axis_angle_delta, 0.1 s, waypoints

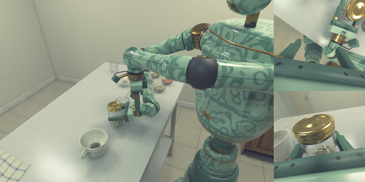R 512 -278 86, 88 -43 -19, -44 -90 0, 76. L 421 -135 230, -1 0 -100, -34 -94 0, 97. Camera 653 512 729, -28 -79 -54, -93 36 -4

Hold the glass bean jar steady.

right position: -4.4 12.4 1.3; rotation: -0.01 -0.01 1.00 18.1; gripper: 6.6
left position: 1.4 0.8 0.0; rotation: -0.02 -0.04 1.00 2.5
